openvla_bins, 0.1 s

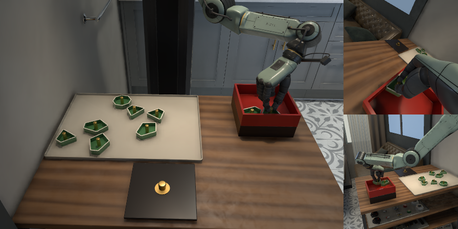R 340 -27 996, 1 88 48, -93 18 -31, 1, tips 20 41 148, 22 69 150, 8 54 76, -13 52 68. Camera 707, 0 -79 -62

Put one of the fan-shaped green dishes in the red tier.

127 130 130 128 128 128 0 128 128 128 128 128 128 128 128 128 128 128 128
